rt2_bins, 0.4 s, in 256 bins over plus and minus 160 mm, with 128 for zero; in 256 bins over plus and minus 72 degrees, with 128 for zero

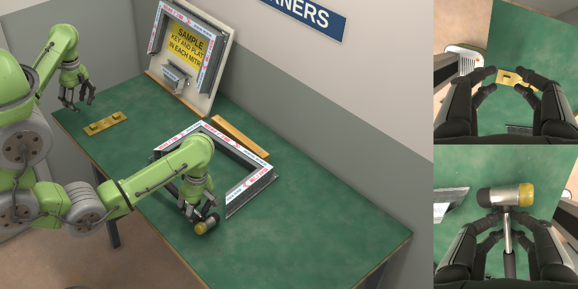R 460 -225 35, 0 7 -100, -100 -7 0, 4, tips 18 -9 146, 18 11 146, -18 8 146, -18 -3 145. L 417 355 96, -1 0 -100, 97 23 0, 32, tips 19 24 147, 18 -24 146, -18 -24 147, -18 24 147. Base. Camera -60 -953 1119, 47 57 -68, 77 -64 0

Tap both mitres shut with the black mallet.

0 122 125 128 128 128 128 255 128 137 122 128 114 117 128 115 117 128 141 117 128 128 128 128 128 128 190 128 128 128 128 128 128 128 128 128 128 128 128 128 128 128
